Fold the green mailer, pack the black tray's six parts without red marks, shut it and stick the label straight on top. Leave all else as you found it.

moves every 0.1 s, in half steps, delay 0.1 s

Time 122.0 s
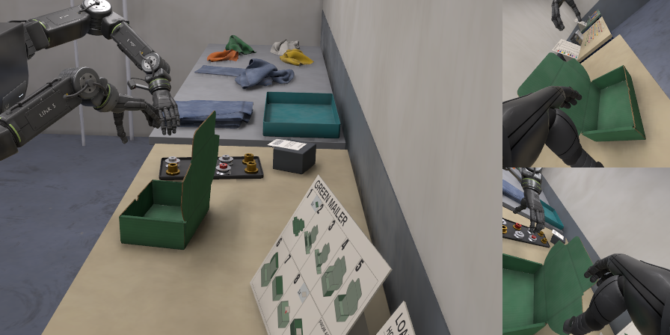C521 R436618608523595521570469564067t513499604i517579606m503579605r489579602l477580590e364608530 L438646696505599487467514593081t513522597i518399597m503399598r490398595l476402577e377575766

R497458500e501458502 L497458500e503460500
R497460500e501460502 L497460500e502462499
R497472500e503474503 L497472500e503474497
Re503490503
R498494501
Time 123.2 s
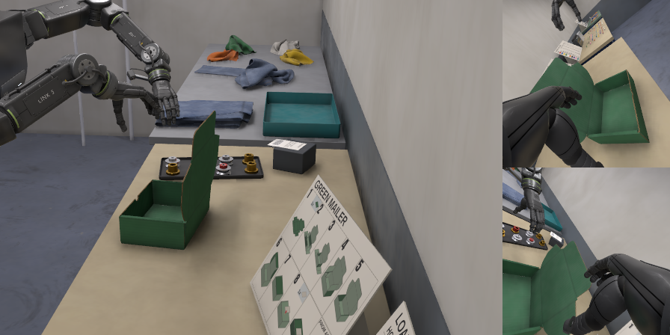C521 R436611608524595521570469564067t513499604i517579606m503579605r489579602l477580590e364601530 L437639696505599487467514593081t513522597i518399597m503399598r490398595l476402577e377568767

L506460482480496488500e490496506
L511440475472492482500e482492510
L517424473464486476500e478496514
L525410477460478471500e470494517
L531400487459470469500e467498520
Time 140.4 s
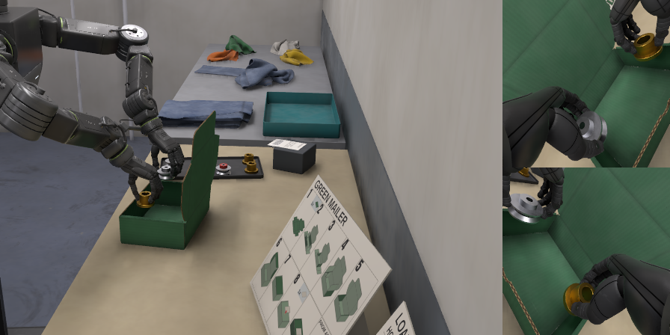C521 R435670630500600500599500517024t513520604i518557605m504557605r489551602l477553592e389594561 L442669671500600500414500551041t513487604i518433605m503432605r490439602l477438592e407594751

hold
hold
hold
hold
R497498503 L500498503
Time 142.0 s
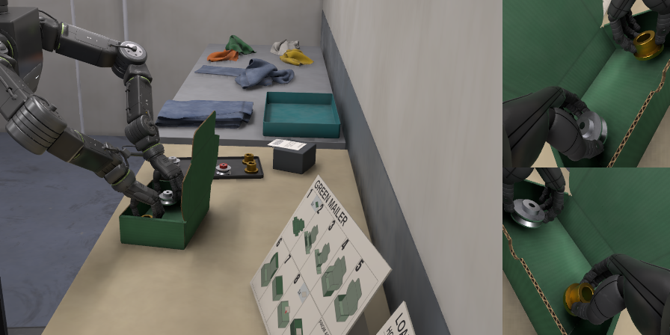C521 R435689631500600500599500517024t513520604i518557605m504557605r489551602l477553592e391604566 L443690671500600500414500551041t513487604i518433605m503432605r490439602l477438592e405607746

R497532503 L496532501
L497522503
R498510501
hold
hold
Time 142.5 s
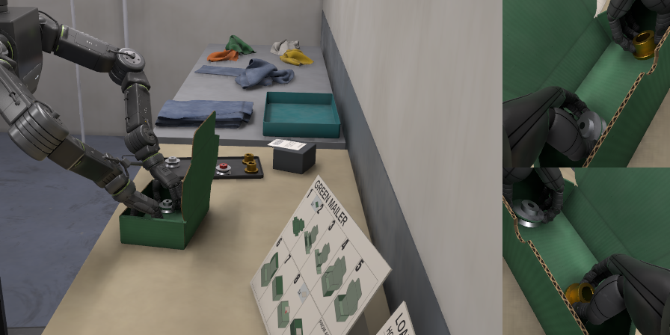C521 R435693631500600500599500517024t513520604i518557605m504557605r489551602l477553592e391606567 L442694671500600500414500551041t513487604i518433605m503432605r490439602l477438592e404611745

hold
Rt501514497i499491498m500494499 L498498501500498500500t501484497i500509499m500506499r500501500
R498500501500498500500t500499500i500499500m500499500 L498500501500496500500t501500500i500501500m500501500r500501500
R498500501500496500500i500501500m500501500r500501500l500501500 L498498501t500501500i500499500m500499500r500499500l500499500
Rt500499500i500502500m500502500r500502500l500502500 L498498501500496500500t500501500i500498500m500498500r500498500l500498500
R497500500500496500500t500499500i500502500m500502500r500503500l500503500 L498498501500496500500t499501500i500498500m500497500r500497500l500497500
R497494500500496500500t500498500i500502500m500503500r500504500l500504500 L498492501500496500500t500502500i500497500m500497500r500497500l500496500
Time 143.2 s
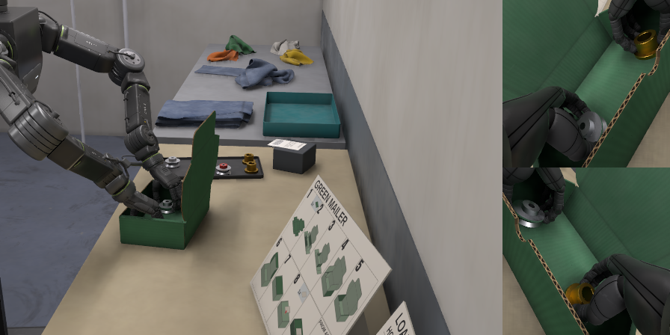C521 R435694631500600500598500518029t513518604i518559606m503559606r489552602l477554592e391606567 L442694671500600500413500549046t513490604i518431605m503430605r490437602l477436592e403611745

R498464501500500500500t500492500i500508500m500508500r500509500l500512500 L498460501500500500500t500509500i500492500m500492500r500489500l500488500
R498426501500506500500t500491500i500509500m500509500r500514500l499514500e501460483 L498422501500506500500t500507500i500494500m500495500r500489500l500491500e517446520
R498390501t500494500r500512500l500512499 L498388501t500504500i500497500m500498500e522420526
R497370503500502500500r500508500 L496370508l500498499e520410530
R502366506502490496500 L493370535496504495500l500497499e503412560
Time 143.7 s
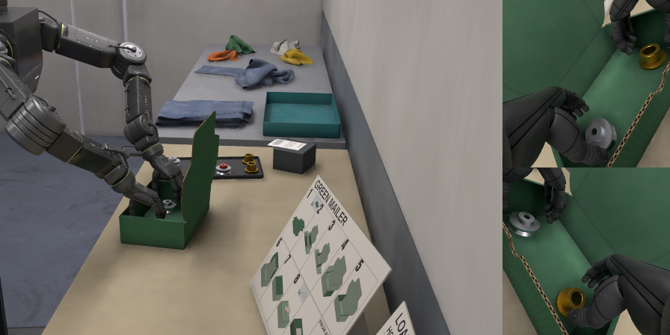C521 R435682631500600500599500517046t513510604i518569606m503569606r489567602l477570592e390598563 L443682671500600500413500550060t513497604i518425605m503424606r489425602l477427592e406601749

R506368508504478489500l500501500 L489378567495504491500t500499500
R511370509506470485500 L484386592493504488500
R512372511507466484500 L483390604493504488500
R513372512509464482500 L482392606491504489500
R513374510510464484500 L485392607491504489500e424430611
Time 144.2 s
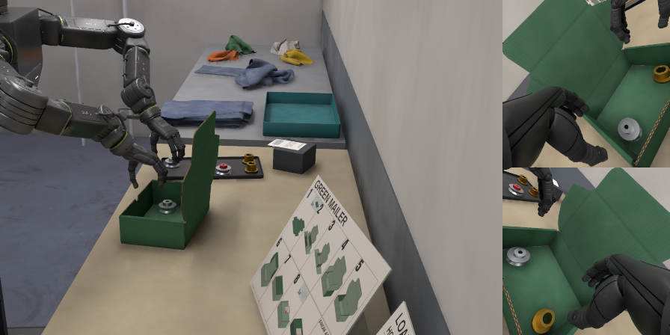C521 R437655632508600504594491533047t513509604i518569606m503569606r489569602l477571592e383587556 L441658685507600496415508552059t513496604i518425605m503425606r489425602l477425592e399586770

R513374510510464484500 L485392607493504488500
R515374508509464482500 L485392607491506486500
R513374510509464482500 L484394605491506486500
R513376510509464482500e473462489 L482394606491504486500e381444582
R513376510510464484500 L482394606493504488500
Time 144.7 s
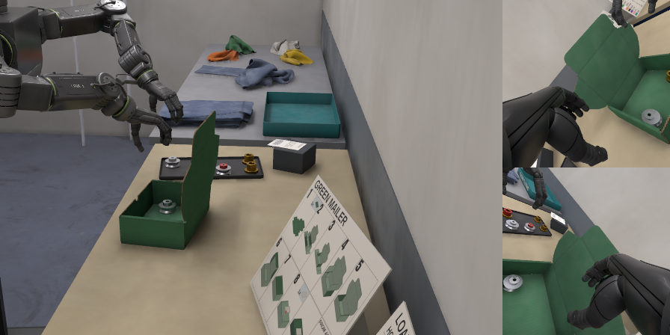C521 R441630634517598513581478554047t513509604i518569606m503569606r489569602l477571592e375579551 L439636706516598489418519554059t513496604i518425605m503425606r490425602l477425592e378574791

R515382508510466484500 L484394605493504488500
R510412505508476488500 L485392604491504489500
L487398600490504488500
L490426571
L494458539
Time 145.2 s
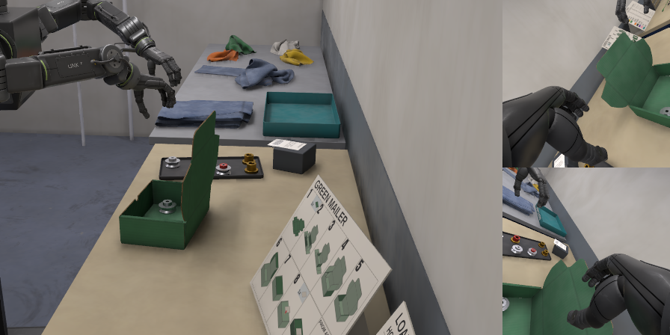C521 R443612636522595522568469567047t513509604i518569606m503569606r489569602l477571592e373575551 L436615727524596483422529555058t513496604i518425605m503425606r489425602l477425592e353571801

L497484515
hold
hold
hold
hold
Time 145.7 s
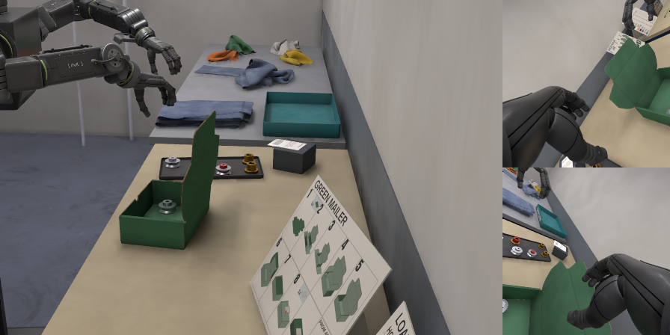C521 R443612636522595522568469567047t513509604i518569606m503569606r489569602l477571592e373575551 L436612730525595482422531555058t513496604i518425605m503425606r489425602l477425592e351571801

hold
L494498500
R497500500
hold
hold
hold
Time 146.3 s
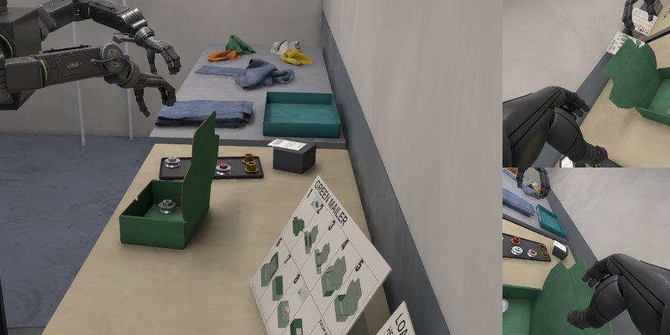C521 R443612636522595522568469567047t513509604i518569606m503569606r489569602l477571592e373575551 L435611730525595482422531555058t513496604i518425605m503425606r490425602l477425592e351571802

B505505505
B513514513
B522523522
B529531530
B535539537
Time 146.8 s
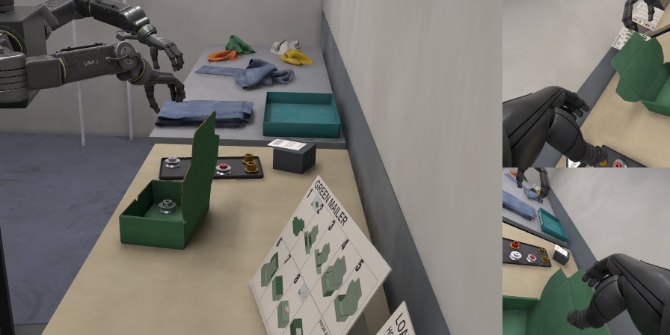C521 R452611652521595524563468571047t513509604i518569606m503569606r489569602l477571592e388575564 L439611746526595484419531550058t513496604i518425605m503425606r490425602l477425592e351571813

B539544541
B542547543
B542547544
B540545543
B537541539
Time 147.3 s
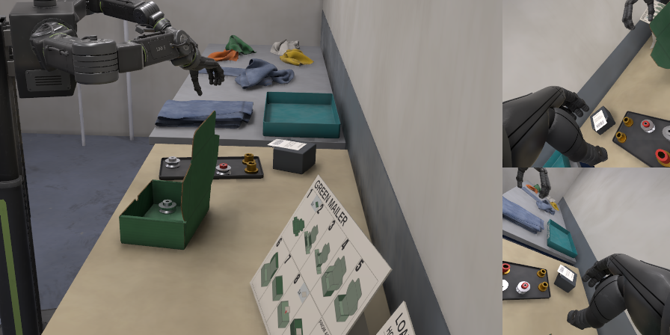C521 R474612701516595526551469580047t513509604i518569606m503569606r489569602l477571592e423575602 L445612792528595488412531536058t513496604i518425605m503425606r489425602l477425592e347571843

B532535533
B525527526
B516518518
B508508508
hold
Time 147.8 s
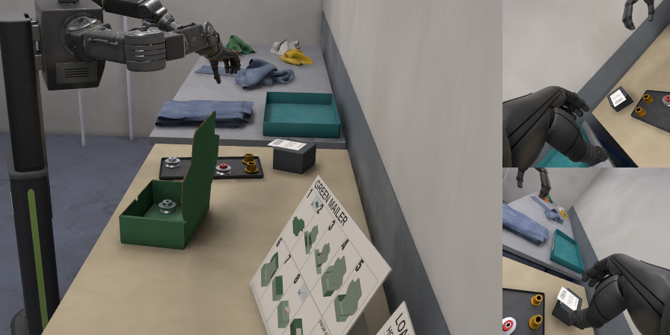C521 R481612729514595527544469584047t513509604i518569606m503569606r489569602l477571592e439575625 L445612817529595490409531528058t513496604i518425605m503425606r489425602l477425592e343571858

hold
R500500497500500500500
R501500504
hold
hold
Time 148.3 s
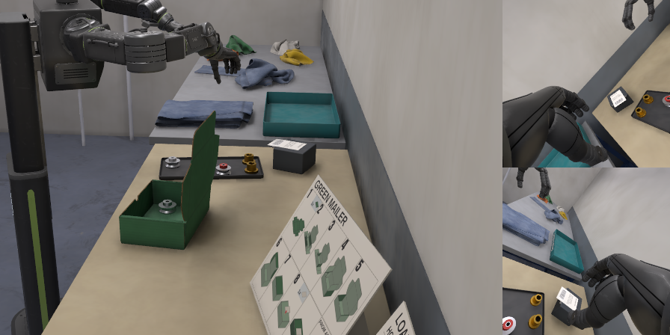C521 R481612727514595528544469584047t513509604i518569606m503569606r489569602l477571592e439575625 L445612815529595490409531529058t513496604i518425605m503425606r489425602l477425592e343571858

hold
hold
hold
hold
hold
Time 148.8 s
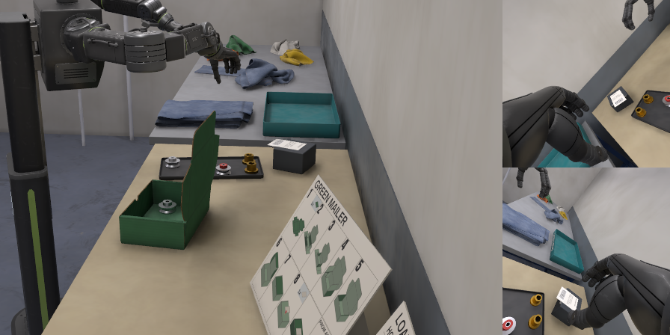C521 R481612727514595528544469584047t513509604i518569606m503569606r489569602l477571592e439575625 L445611815529595491409531529058t513496604i518425605m503425606r490425602l477425592e343571858

R510528528496492501500t500497500i500503500m500503500r500503500l500503500 L494528468504508505500t500504500i500496500m500496500r500496500l500495498
R522558554490486503500 L487558435505516509500
R532584575485480504500 L484582409507522512500
R537592584483478504500 L484592401507522515500
R535594588484476503500 L483592399507524515500r500499500
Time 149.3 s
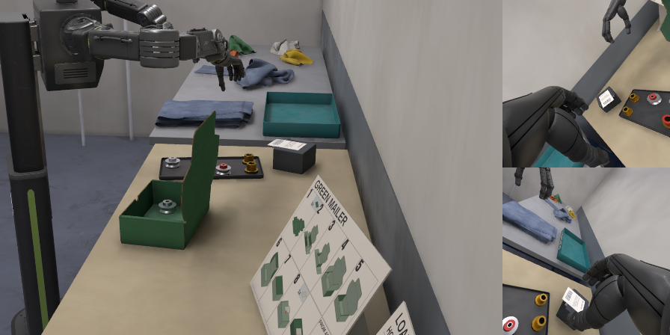C521 R485623737509597522537476590052t513507604i518572606m503572606r489572602l477574592e450574636 L443623804523597492411524539066t513500604i518421605m503421606r489421602l477421590e352571858

R535594588484476503500e574508616 L481592396507524515500
R534594587484476503500e566516622 L479590397509524514500
R535592588484478503500e557528624 L479590397509524514500
R535594588484478503500 L481592396509524514500
R535594588484478503500 L482592398507524515500e618542460
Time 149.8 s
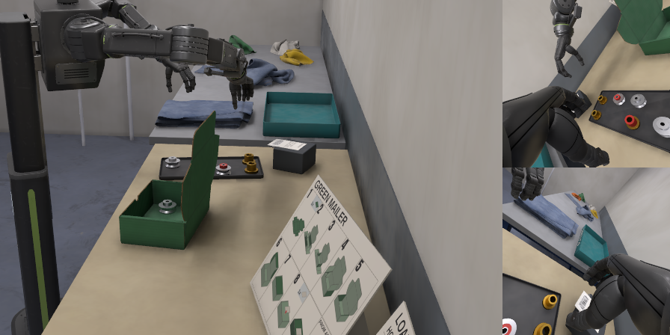C521 R493642755503599511521488597053t513507604i518572606m503572606r489572602l477574592e464579660 L439642783511599495417512554066t513500604i518421605m503421606r489421602l477421590e374576855

R535596585484478503500 L482594398507524515500
R533598582486478502500 L482596400506524513500
R525606570487482500500 L483604415506520510500
R518616555490486501500 L487614432505516509500
R510624533 L491624458e542590454
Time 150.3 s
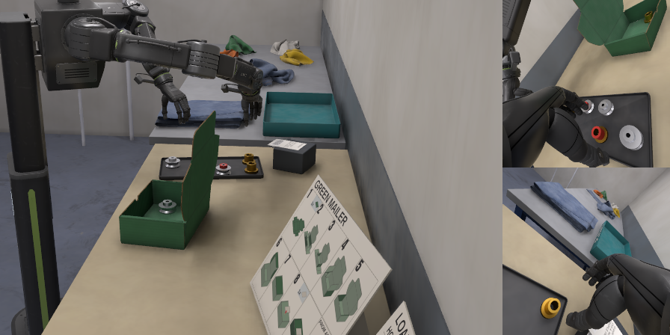C521 R499663770500600501507499600053t513507604i518572606m503572606r489572602l477574592e466595685 L436663764501600499426501567066t513500604i518421605m503421606r489420602l477421590e394589845

R503622516 L493626480e519588466
R498590504 L494592492
R497550500 L496552498
hold
hold
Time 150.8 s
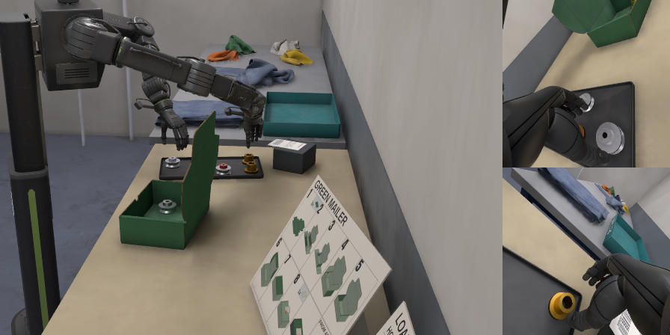C521 R500680773500600500506500600053t513507604i518572606m503572606r489572602l477574592e462606693 L436680762500600500427500568066t513500604i518421605m503421606r489420602l477421590e396601840

R497500497
hold
hold
hold
R499498498 L500498500
hold
R499498498
L500500500
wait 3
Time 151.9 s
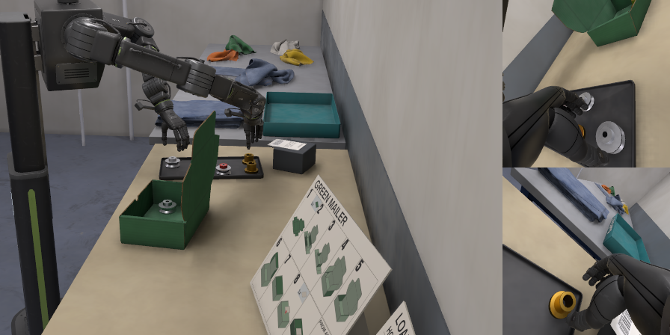C521 R500680772500600500506500600053t513507604i518572606m503572606r489572602l477574592e462606693 L436680762500600500427500568066t513500604i518421605m503421606r489420602l477421590e396601840

R497522500 L497526500
R497548500 L497552500
R497570500 L497574500
R498574501 L497576500
R497554500 L496556498
hold
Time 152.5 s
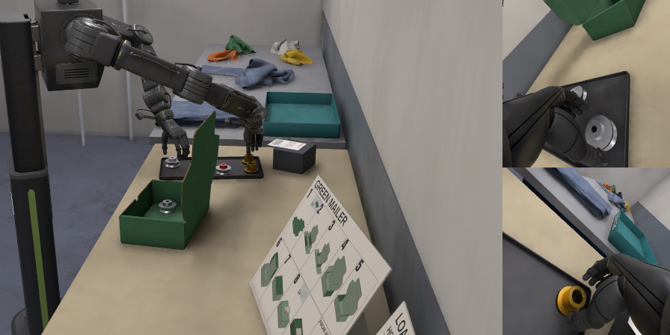C521 R500691773499600500506500600053t513507604i518572606m503572606r489572602l477574592e457615700 L436691762500600500427500568066t513500604i518421605m503421606r489420602l477421590e395609838

hold
L499502498
hold
L500500500
Rt500506500i500495500m500494500r500495500l500494500 Lt500494500i500506500m500505500r500506500l499506502
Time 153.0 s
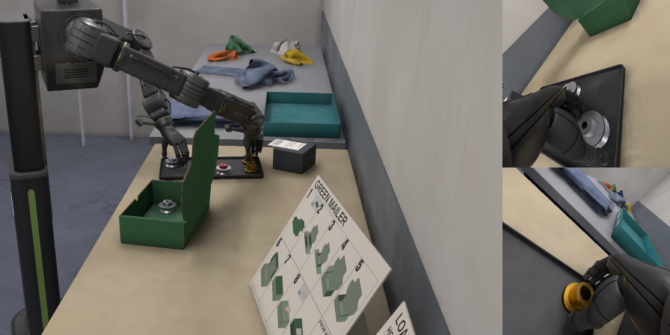C521 R500693773500600501506499600053t513507604i518572606m503572606r489572602l477574592e457616700 L436694762500600500427500568066t513500604i518421605m503421606r489420602l477421590e395611837

Rt500512500i500490500m500488500r500489500l500489500 Lt500489500i500511500m500511500r500512500l499511502
Rt500512500i500489500m500488500r500488500l500488500 Lt500488500i500512500m500512500r500512500l500512501
Rt500511500i500489500m500487500r500488500l500489500 Lt500489500i500512500m500512500r500512500l500508499
Rt500510500i500489500m500494500r500491500l500489500 Li500510500m500511500r500507500
Rt500497500i500494500m500494500l500495500 Lt500490499i499504499m500501499r500503500l499499499
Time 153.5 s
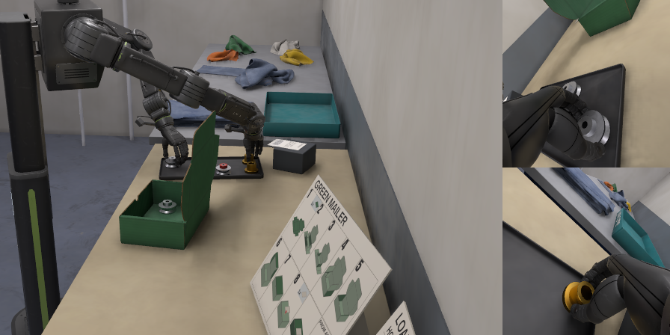C521 R500693773500600500506500600026t513519605i518559606m503557606r489556603l477557592e456616700 L436694762500600500427500568044t513491605i518434606m503435606r489437602l477437592e394611837

Rt500504499i500497499m500497499r500495500l500496500 Lt501478496i499508498m501501498
Rt501517495i499492497m500494497 Lt502468492i499513497m501504498l500499500
Rt503530490i499488496m500494497 Lt503471493i500516497m501507498
Rt503531488i499486495m501492496 Lt503472492i499521496m500512497r500503500l500503500
R497496500500498500500i500483495m501490497r500499500l500498500
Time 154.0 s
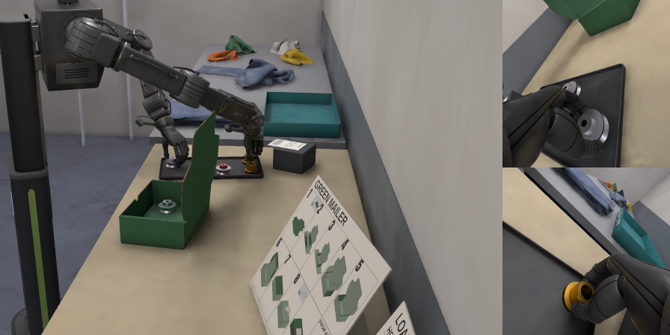C521 R500693773500600500506500600024t513521604i517559605m503556606r489551603l477553592e457616700 L436694762500600500427500568042t512486604i518432605m503432605r489437602l477436592e394611837

Rt502528489m501489496 L499498498500498500500t503472492
R497486500t502527490 L499486498m501511498
R497464497e517472483 L497466500500500500500
R494434484502504499500 L500438513499498498500
R485408463506510498500 L504412536498494494500e481436542
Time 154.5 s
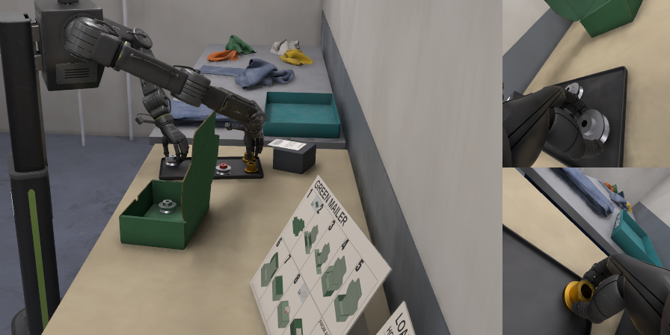C521 R501689773500600500505500600023t513522604i519559606m503557606r489551603l477552592e459612698 L436690762500600500426500568042t513487604i517432605m503433605r489440602l477438592e394608839

R474392441510516497500 L509394560495488491500e458424556
R466384429513518497500 L511384572494484490500e441420563
R462380424514518498500 L510382578493482488500e432416559
R460380424516518500500 L512382579493480488500
R462380424516518500500 L512382579493480488500
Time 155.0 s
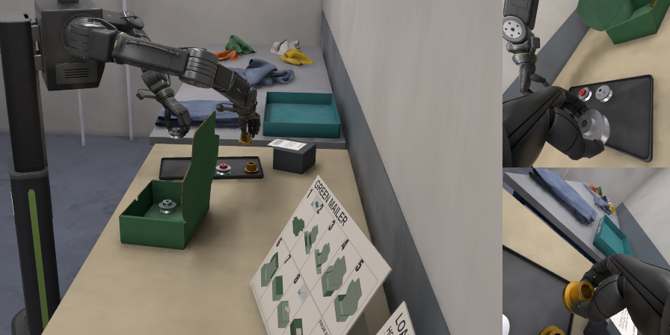C521 R496667760504600508517492598023t513522604i519559606m503557606r489551603l477552592e465591672 L439667776508600496420509559042t513487604i517432605m503433605r489440602l477438592e383592851

R464382426516518500500 L512382579493480488500
R464382426514518498500 L512382579493482488500
R464382426514518498500 L512382579493482488500
R464380426513518497500e449456396 L513382578493480488500e419434516
R465380427513520497500e442460400 L513382578493480488500e418440511
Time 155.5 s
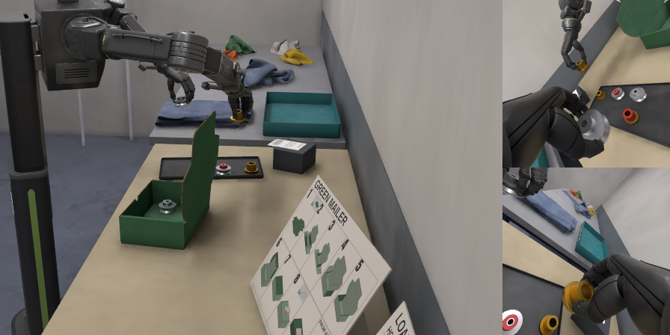C521 R489643745508598517529481594023t513522604i519559606m503557606r489551603l477552592e458579648 L442643793517598492414519547041t513487604i517432605m503433605r489440602l477438592e365578857

R465382427513520497500t504527489i498482494m501488495 L513382578493480488500e417456507
R468382428514520498500 L513382581494480487500e417474504
R468382428513518497500 L513382581495482488500
R468382428513518497500 L513382581495482488500
R473402439512514498500 L510402565494484490500
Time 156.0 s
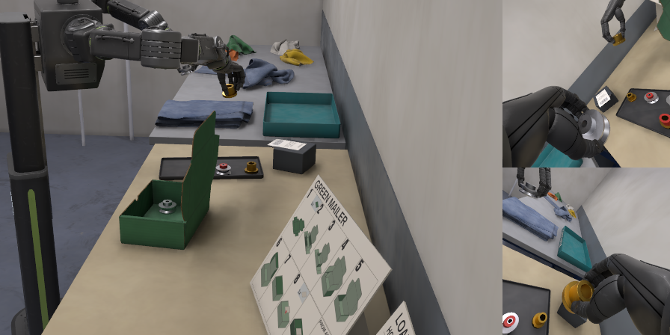C521 R483619730513596525541472587023t514522604i517559605m504556606r489551603l477552592e444575629 L445619809526596491410528534041t513487604i517432605m503433605r489440602l477438592e349571858

R482438460507510499500 L505438540
hold
R498490494
hold
hold
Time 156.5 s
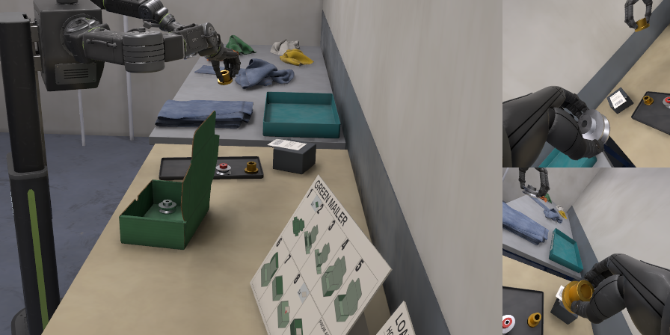C521 R482612726515595527545469584023t514522604i517559605m504556606r489551603l477552592e438575624 L446612814529595490410531529041t513487604i517432605m503433605r489440602l477438592e345571858

Rt501527489m500489496
hold
R496496498 L494498500
R496496498 L494498500t501471492
L496498498
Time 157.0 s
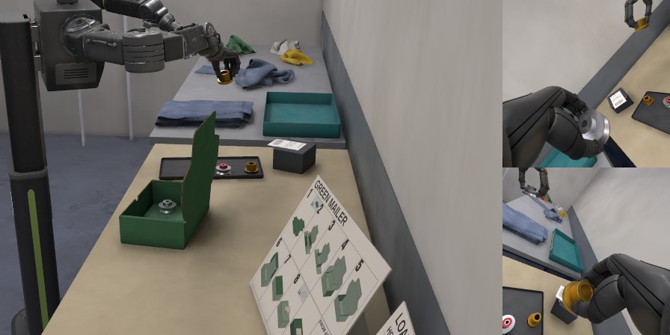C521 R481611726515595527545469584023t514522604i517559605m503556606r489551603l477552592e438575624 L446612814530595490410531529042t513487604i517432605m503433605r489440602l477438592e345571858

hold
hold
hold
R497498500
Rt501527490 B495495495
B487487487
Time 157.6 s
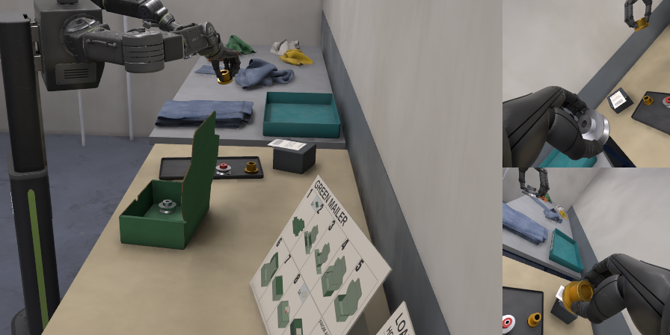C521 R481611725515595527545469584023t514522604i517559605m503556606r489551603l477552592e437575623 L446612813529595490410531530041t512487604i517432605m503433605r489440602l477438592e345571857

B478478478
B469470471
B462464464
B458459459
B455457457
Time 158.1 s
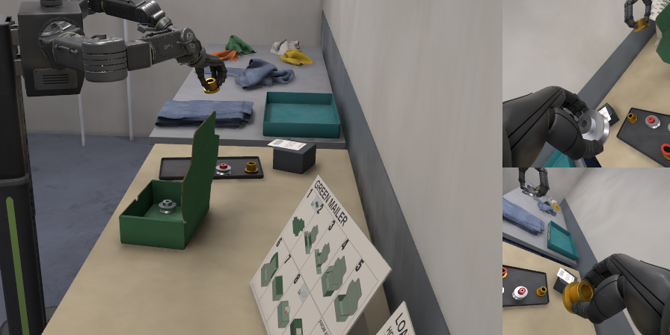C521 R469611687518595526555469578023t513521604i517559605m503556606r489551603l477552592e414575592 L445611779528595487414531540041t512487604i517432605m503433605r489440602l477438592e349572836

B454457457
B456459458
B460462461
B466467467
Lt503471492i500520497 B474475474
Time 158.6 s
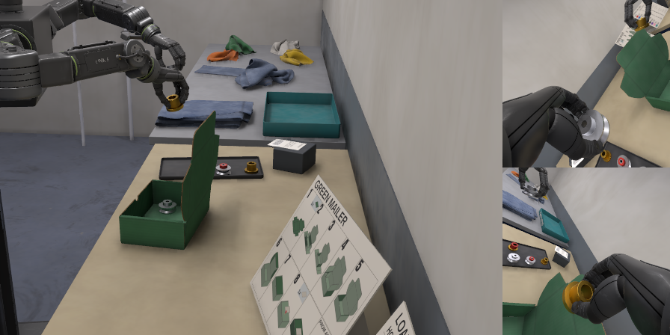C521 R448611643522595523566468569023t513521604i517559605m503556606r489551603l477552592e380575557 L438611737526595483421531553041t512487604i518432605m503433605r489440602l477438592e352571807

B483483483
B492492492
hold
hold
hold
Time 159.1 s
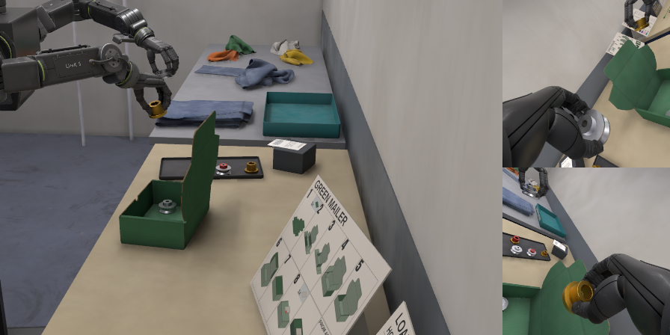C521 R444611635522595522568469567023t513521604i517559605m503556606r489551603l477552592e372575551 L436612730525595482422531555041t512487604i519432606m503433605r489440602l477438592e352572802

hold
Rt501527490 Lt504471492m500511498
hold
hold
hold
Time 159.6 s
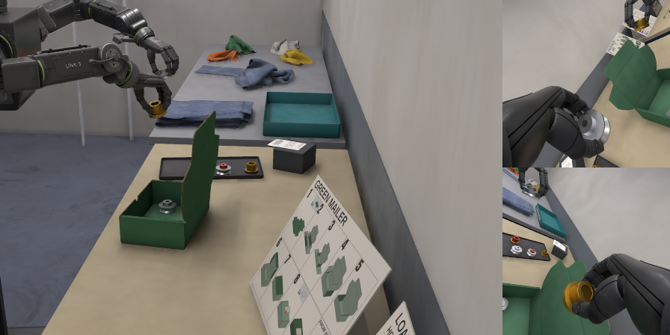C521 R443611634522595522568469566024t512521604i517559605m503556606r489551603l477552592e372575550 L436611729525595482423531555041t513487605i519432606m503433606r489440602l477438592e352571802

hold
hold
hold
R486536483498510504500 L499526464503496503500
R474576469495520510500 L500554429504492507500
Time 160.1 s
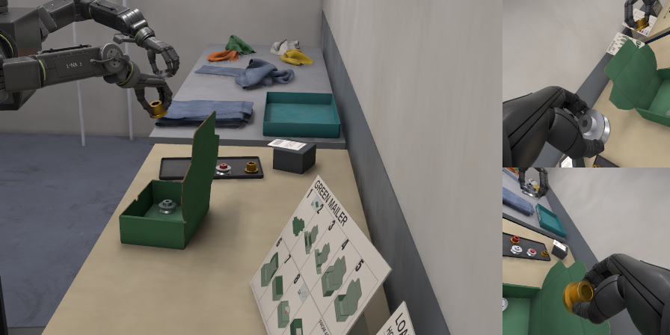C521 R443612634522595521569469566024t512521604i517559605m503556606r489551603l477552592e372575550 L436612729525595482422531555041t513487605i519432606m503433606r489440602l477438592e353571801

R467606457492526512500 L504576400506490510500
R466616453492528512500 L505582388506490510500
R464618452490530513500 L504584384506490510500
R462620451492530515500 L503584385505488512500
R460618453492530515500 L501584387505488512500e627538412
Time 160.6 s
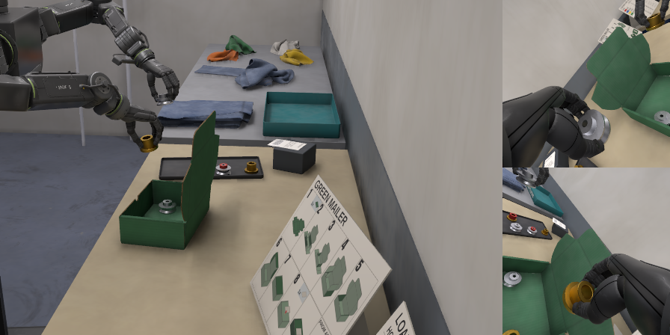C521 R437636625516598512583480552024t512521604i517559605m503556606r489551603l477552592e366581548 L437629708518598489416521550041t513487605i519432606m503433606r489440602l477438592e378572791

R461618454490530513500 L503584388505488512500e619542402
R461618454490530513500 L504586387506488510500e612548390
R464612457492528512500e511518504 L504586387506488510500e598554384
R473580468494520508500 L504586387506488510500e586558378
L503586388506490510500e572560374
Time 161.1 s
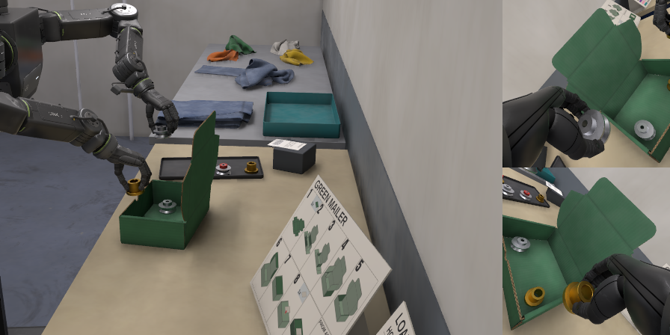C521 R430659615509599504593490535024t512521604i517559605m503556606r489551603l477552592e366585548 L439647685510599494411511544041t513487605i519432606m503433606r489440602l477438592e400582769

R490514495 L503586388506490510500e559562372
R496502501498502501500 L501586389506488510500e547562366
L503586388506488510500
L502582394506488510500
L501558423504492507500
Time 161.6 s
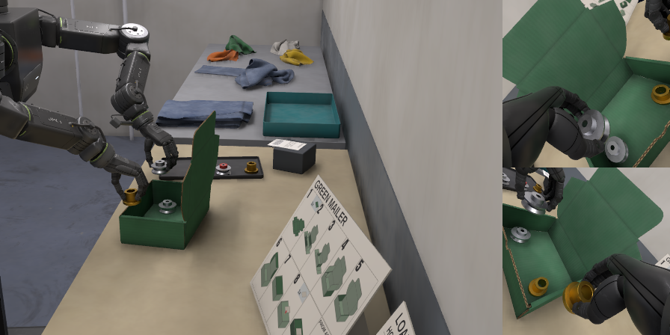C521 R429662614508600503594491533024t512521604i517559605m503556606r489551603l477552592e366586549 L440665662502600500407502537041t513487605i519432606m503433606r489440602l477438592e410595743

hold
R497496503t504527490 L497510487
hold
hold
L498498501
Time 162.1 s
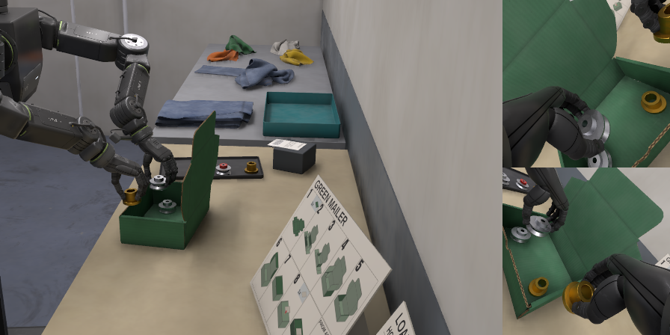C521 R429661614508600503594491533024t513521604i517559605m503556606r489551603l477552592e367585549 L440669657500600500406500535041t513487605i519432606m503433606r489440602l477438592e410598736

hold
hold
R500498503 L500498503
L501498504
hold
